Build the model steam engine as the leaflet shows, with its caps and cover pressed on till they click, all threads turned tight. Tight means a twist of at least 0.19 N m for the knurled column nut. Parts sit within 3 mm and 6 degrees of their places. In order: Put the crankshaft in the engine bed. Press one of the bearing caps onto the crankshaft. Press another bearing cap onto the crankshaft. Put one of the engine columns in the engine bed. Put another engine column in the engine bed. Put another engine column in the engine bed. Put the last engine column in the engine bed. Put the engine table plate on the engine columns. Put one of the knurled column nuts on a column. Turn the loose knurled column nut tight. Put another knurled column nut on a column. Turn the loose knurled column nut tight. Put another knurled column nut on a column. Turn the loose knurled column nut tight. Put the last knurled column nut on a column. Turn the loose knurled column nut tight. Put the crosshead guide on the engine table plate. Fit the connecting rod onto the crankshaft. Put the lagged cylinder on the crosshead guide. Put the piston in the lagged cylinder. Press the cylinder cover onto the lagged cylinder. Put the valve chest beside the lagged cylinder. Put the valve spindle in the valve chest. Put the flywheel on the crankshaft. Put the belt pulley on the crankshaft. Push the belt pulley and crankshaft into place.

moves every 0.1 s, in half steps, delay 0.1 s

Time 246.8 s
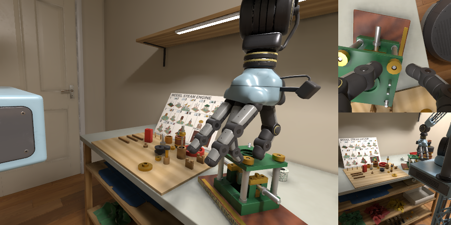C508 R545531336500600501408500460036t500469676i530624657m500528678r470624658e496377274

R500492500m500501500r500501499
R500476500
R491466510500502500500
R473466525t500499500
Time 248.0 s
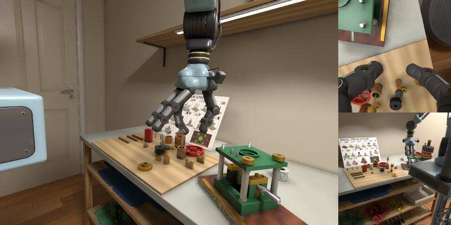C508 R517526369501600500407501462037t500469676i530624657m500529678r470625657e491371294

R429532599e577558543
R435534593e566558555
R441534585502502499500e537542574
R443540580502506499500
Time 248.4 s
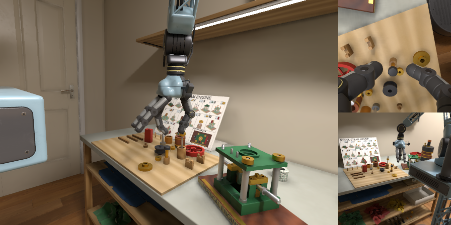C508 R503533390500600500407500462037t500469676i530624657m500529678r470625657e504381306

R446548576502508499500
R459552559500508500500
R475548537500508500500
R488546515503506501500
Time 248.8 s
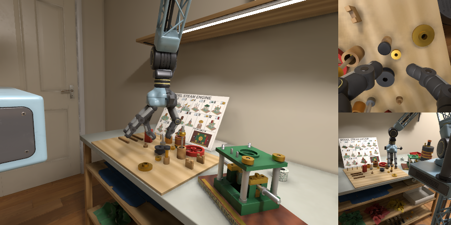C508 R493544404501600499405501468037t500469676i530624657m500529678r470625657e507388326

R497546503503504501500
R500534500
R500514500
hold
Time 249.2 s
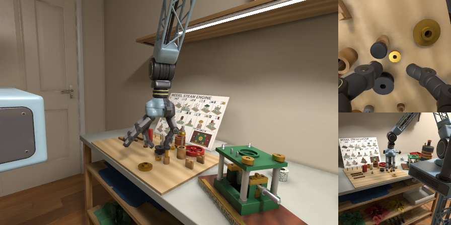C508 R492552405500600500404500470037t500469676i530624657m500529678r470625657e509393333

hold
R500502500
R500516500
R500530500
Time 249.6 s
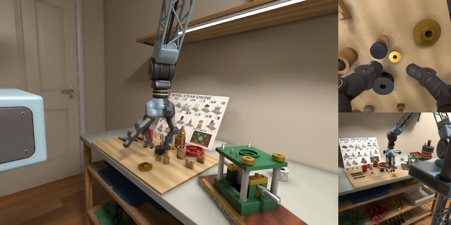C508 R492553405500600500405501470037t500469676i530625657m500529678r470625657e509393334

R500542500
R500546500e512528528
R500540500e511526524
R500530500e507518519
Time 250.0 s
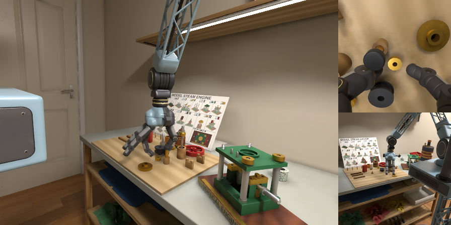C508 R492562405500600500404500470037t500469676i530624657m500529678r470625657e511398339

R499516498e501508510
Re501502504
hold
hold
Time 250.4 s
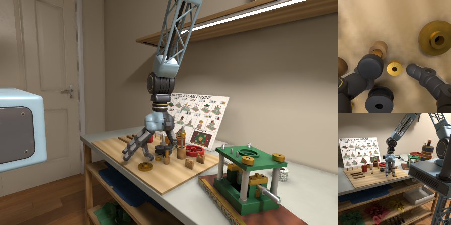C508 R492564405500600500405500470037t500469676i530625657m500529678r470625657e512401341

R500504500t500502500m500498500
R500506500t500506500m500495500
R500506500m500495500
Rt500506500m500495500
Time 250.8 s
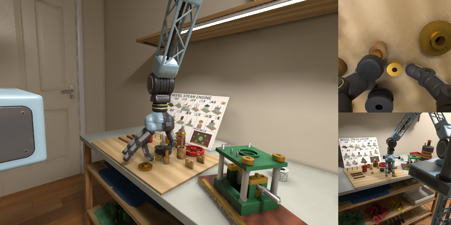C508 R492565405500600500405500470032t500472676i530625657m500527678r470625657e512401341

Rt500506500m500495500
Rt500506500m500495500
R499504498500500500500t500506500m500495500
Rt500506500m500495500
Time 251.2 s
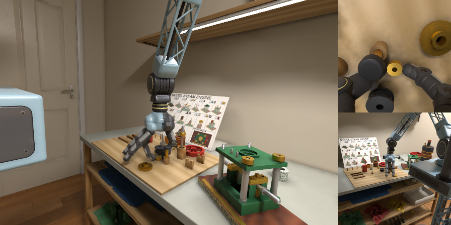C508 R492565405501600500405501470023t500476676i530625657m500522678r470625657e512401342

R499500498t500503499i500500501m500496499r500499501
R499496498t500506497i500497503m500491496r500495504
R500488500t500509496i500493506m500485494r500493506
R500478500t500510496i500493506r500493506
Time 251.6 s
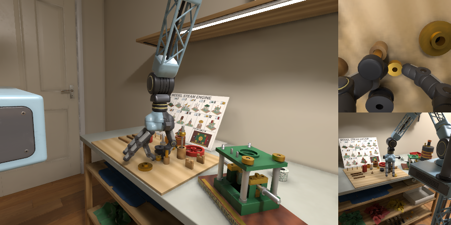C508 R492564405501600500405501470020t500478676i530623658m500520678r470622659e512400341

R500474500i500492506m500485495r500492506
R500478500i500492506r500492506
R500488500i500492506r500492506
R500496500i500492505r500492505
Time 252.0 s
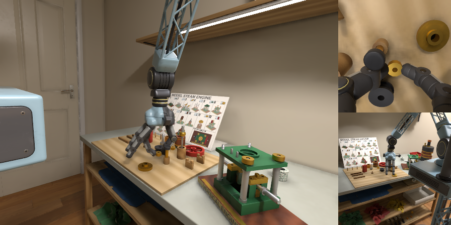C508 R492560405501600501404501470019t500478676i530613666m500520678r470613667e511397339

Ri500492505r500492505
Ri500492505r500493504
R500496500500498500500i500492505r500493504
R497478503500486500500i500493504
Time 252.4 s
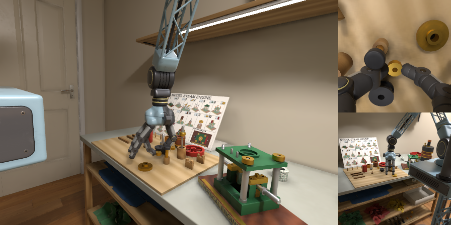C508 R492559405501600500405501470019t500478676i530604672m500520678r470604672e510397338

R498454505500472500500
R506428500500458500500r500497501e506480439
R521412493498446501500
R543412476499448503500i500498500r500497501
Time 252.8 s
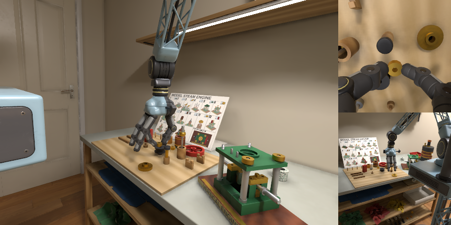C508 R493548405501600500414501448019t500478676i530598675m500520678r470598675e511394331

R559422462499456503500r500497501
R575434448498466501500i500498501e497476403
R585444440500474500500e494480406
R592450436500480500500
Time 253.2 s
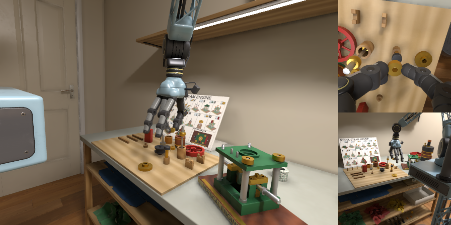C508 R506532397500600500434500425019t500478676i530596676m500520678r470595676e511389311

R599456433498486501500
R603464432498490501500
R603468432
R603472432500502500500
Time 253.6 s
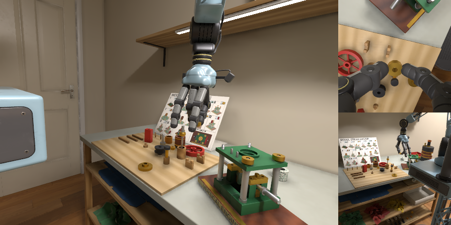C508 R527523382500600500442500418019t500478676i530596676m500520678r470595676e511387291

R606476435498510501500e506516440
R604488442498516501500e514522455
R602502451498524501500e516522473
R580514463497520499500e519522487
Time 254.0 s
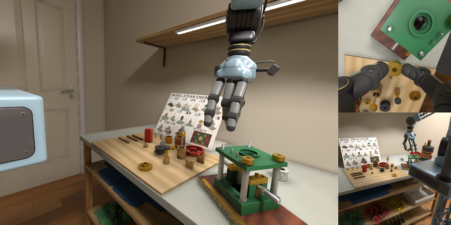C508 R550519369498600500436499423019t500478676i530596676m500520678r470595676e512390277

R551524476e520522495
R525534487e519520500
R509540495e517518507
R500532500e512514509
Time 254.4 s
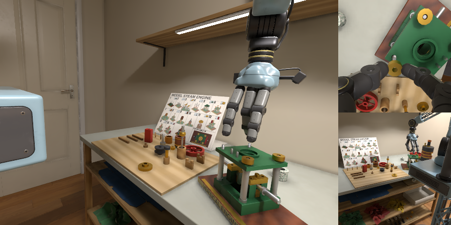C508 R560525364499600499431498428019t500478676i530596676m500520678r470595676e517396275

R498514501e504506505
R498502501500500500500e499500503
Re499498503
R500500500
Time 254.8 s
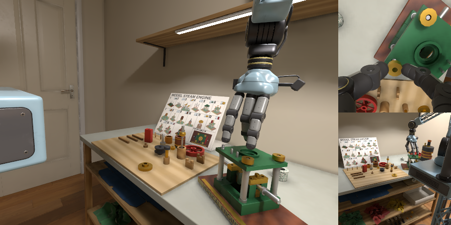C508 R560528364499600499431498428019t500478676i530596676m500520678r470595676e518397276

R500502500
R500508500
R498512501
R498510501
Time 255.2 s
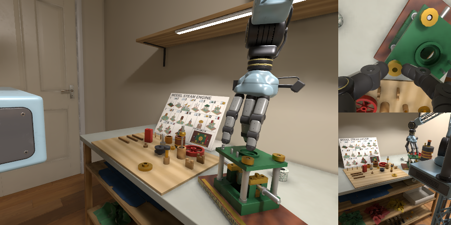C508 R560529364499600499431498428019t500478676i530596676m500520678r470595676e519398276

R500506500
R500506500
R500508500
R500508500
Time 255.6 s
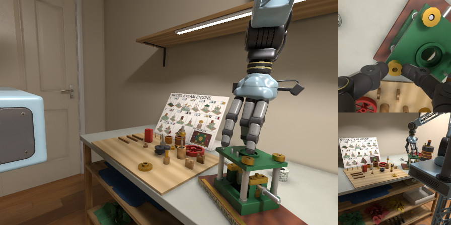C508 R560531364499600499431498428019t500478676i530596676m500520678r470595676e519399277

R500506500
hold
hold
Rt500498500i500507497m500493498r500507497
Rt500496501
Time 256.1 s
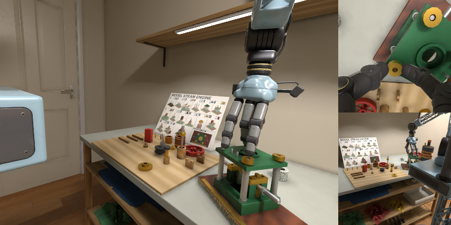C508 R560532364499600499431498428019t500478676i530596676m500520678r470595676e520399277

Ri500507496r500507497
Ri500506496r500507496
Rt500500499i500506496r500506496
Rt500502499i500506496r500506496
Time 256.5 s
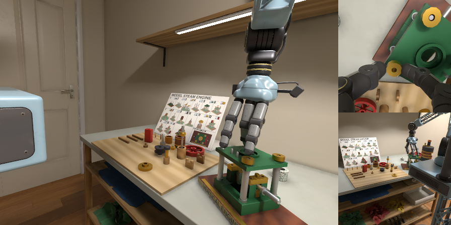C508 R559532364499600498431498428022t500475677i530605671m500520678r470605672e520399277

Ri500506496r500506496
Rt500503500i500506496r500506496
Rt500505500i500506496r500506496
Rt500506500i500506496r500506496
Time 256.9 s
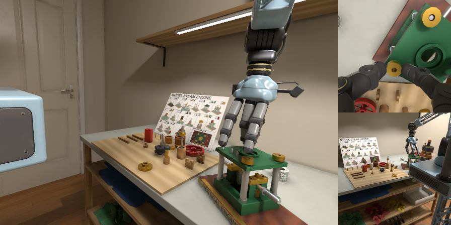C508 R559532364499600498431498428021t500476676i530612667m500520678r470612667e520399277

Rt500507499i500506495r500506496
Rt500507498i500506495r500506495
R500500500500504500500t500506497i500506495r500506495
R500502500501530502500
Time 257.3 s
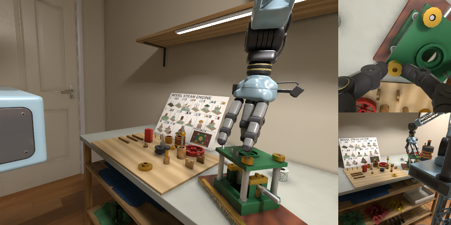C508 R560532364499600499431498428019t500478677i530619661m500520678r470619662e520399277

R499502498499558503500
R499500498499580503500
R499500498498592501500e481472530
R499500498500596500500
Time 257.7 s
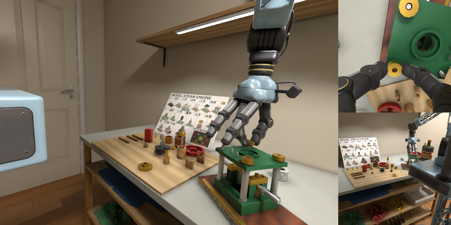C508 R560532364496600499406496467019t500478676i530622659m500520678r470622659e518396281

R499500498500598500500
R498500501500598500500
R500500500500596500500
R500500500500596500500
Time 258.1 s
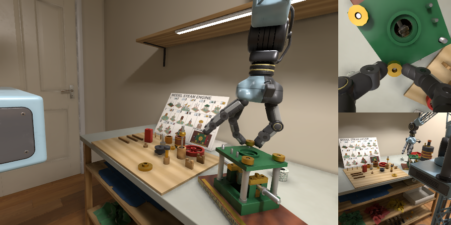C508 R560532364497600502408496538019t500478676i530622659m500520678r470622659e513389288

R498500501500598500500
R498502501500600500500e475476538
R500500500500600500500
R500500500500598500500
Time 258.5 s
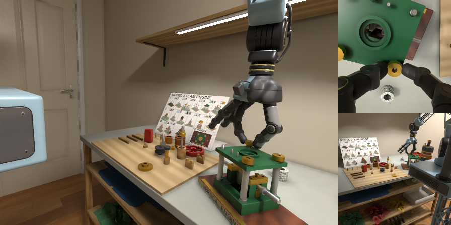C508 R560532364498600504457496590019t500478676i530622659m500520678r470622659e507383297

R498502501500596500500
R498500501500596500500
R500500500500596500500
R500500500498596501500
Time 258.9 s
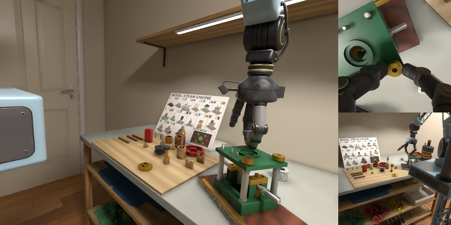C508 R560532364501600504528496596019t500478676i530622659m500520678r470622659e501379307

R500500500498596501500
R500502500500598500500
R500500500499598498500
R500500500500596500500e479496543
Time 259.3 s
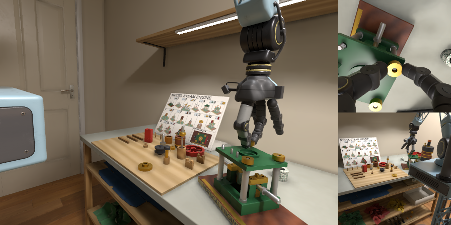C508 R560532364503600502585496552019t500478676i530622659m500520678r470622659e495376317

R501502502500596500500
R500500500500596500500
R501500502498596501500
R501500502498596501500
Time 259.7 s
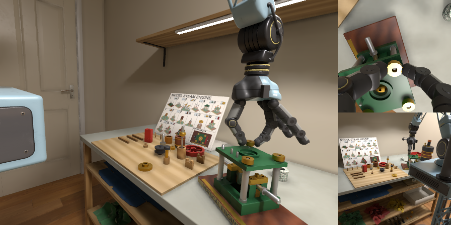C508 R560532364503600500599497483019t500478676i530622659m500520678r470622659e491375327

R500500500498598501500e481504543
R500500500499600498500
R502502499499602498500
R500500500500602500500
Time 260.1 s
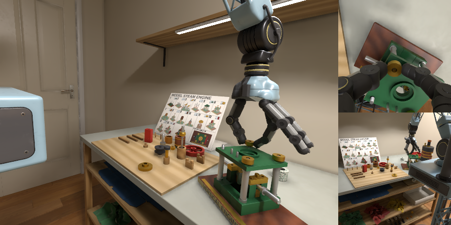C508 R560532364502600498561497421019t500477676i530622659m500520678r470622659e487376336

R502500499498600501500
R502500499498600501500
R500500500500602500500
R501500497500604500500e487512536
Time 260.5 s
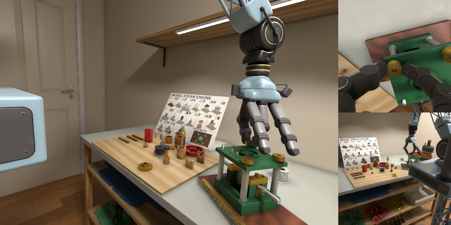C508 R560532364500600496490496401019t500478676i530622659m500520678r470622659e483378346

R501500497500604500500
R501500497498604501500
R499500498498598501500
R499500498500586500500
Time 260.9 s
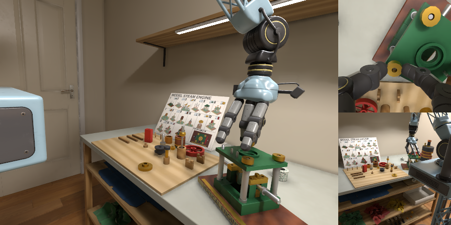C508 R560532364497600498423497436020t500477676i530622659m500520678r470622659e480381355

R499498498500568500500
R499500498500538500500
R499500498e496506512
Re496504508
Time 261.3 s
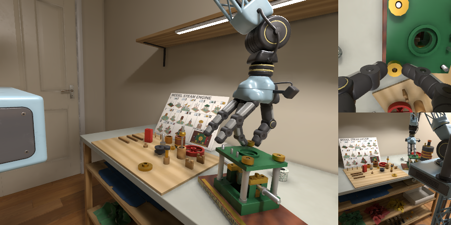C508 R560532364497600499404497472020t500478676i530622659m500520678r470622659e477384360

hold
Rt500499500i500503498m500495499r500502498
R499498498t500499500i500501499m500499500r500501500
R499496498498492501500i500499501m500501500
R500494500498462501500r500499501
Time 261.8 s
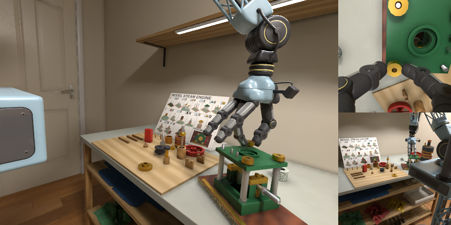C508 R560532364497600499404497472021t500476676i530624658m500520679r470623658e477384361

R500496500499432503500t500500499i500499501m500501500
R500498500501412502500t500499500m500501500
R500498500500402500500t500497500m500504500
R498498501500398500500t500496500
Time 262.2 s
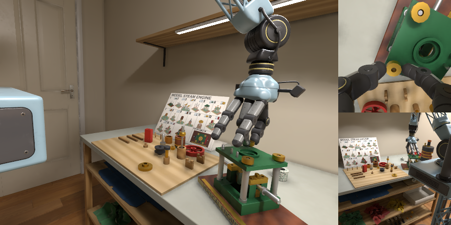C508 R560531363497600497425495434024t500475676i530622659m500522679r470622659e479382357

R498498501500398500500
R500500500502398499500t500499500i500501499m500502500r500501499e517482453
R500500500502398499500
R500500500500400500500i500502498r500502499
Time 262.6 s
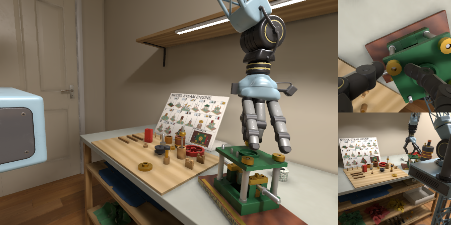C508 R560531364500600495492495400031t500471676i530623659m500526679r470623659e481379349

R500498500500400500500
R500500500500398500500
R499500498500400500500
R500500500500402500500r500502498
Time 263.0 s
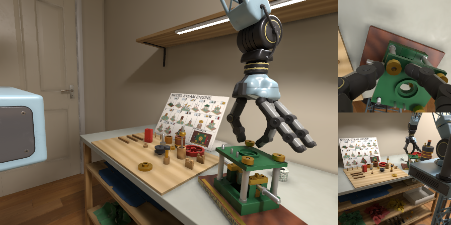C508 R560531364503600496563495423031t500472676i530624657m500526679r470623658e484376340

R500498500501402502500e521494446
R500498500501402502500
R499500498502404499500
R500500500502404499500r500503497
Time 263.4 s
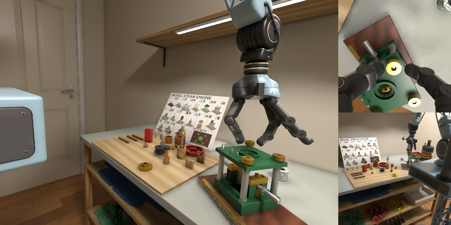C508 R560531364504600499599496485031t500472676i530625657m500526679r470623659e489375330

R500500500500404500500
R502500499501402502500
R500500500501402502500
R499500498500402500500e529510445
